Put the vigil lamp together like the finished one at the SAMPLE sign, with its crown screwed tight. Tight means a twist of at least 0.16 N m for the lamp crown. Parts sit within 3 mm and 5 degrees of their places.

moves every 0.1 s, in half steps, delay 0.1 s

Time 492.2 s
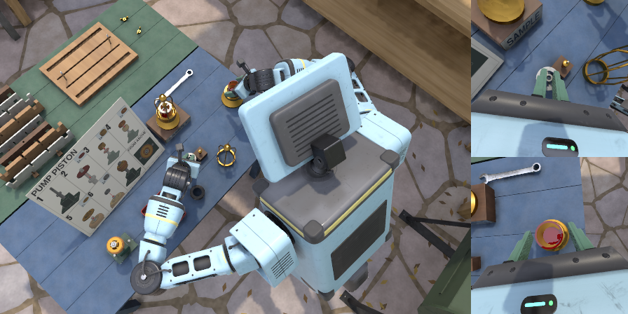C571 R519828435453583530555500584070e617799440 L482834366514576563598499479012e460793254

R502460501500502500500 L529412555500488500500e480484577
R513452509500506500500 L536410567500486500500e482486595
R527448521500508500500 L540416575500486500500e487484611
R545438537500514500500 L546432584500486500500e495484624
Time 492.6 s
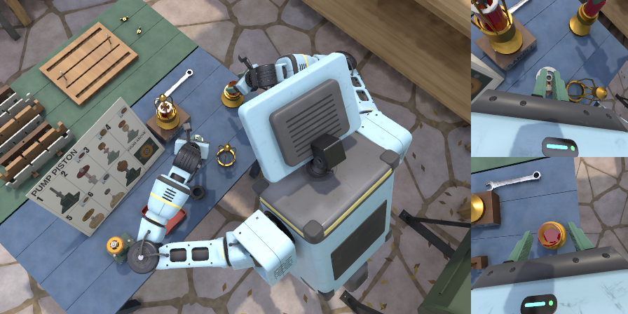C571 R521820436454583532557500582070e616794441 L489816378509577564599499487012e456791270

R560426547502520501503 L553450591500486500500e507486632
R572422554503524502500 L555474598502486501500e519492632
R580428560503526502500 L557494602502486501500e530496624
R587448567502526501500 L557510602500486500500
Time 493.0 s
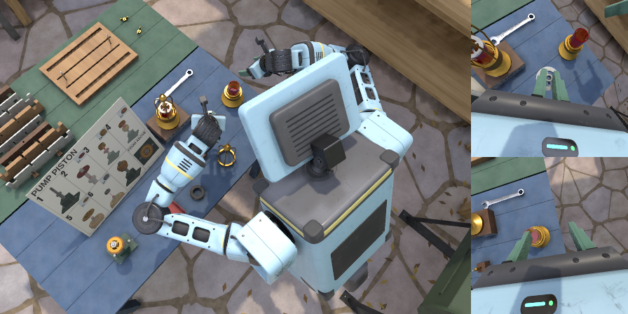C571 R535804446458582540569500572073e625787444 L501807398502577564600499498012e458788298

R595464573502526501500 L556520601500488500500
R600484576502526501500 L551526590502490501500
R600500576502526501503 L543528577502490501500
R600512573503524502500 L531524556502492501500
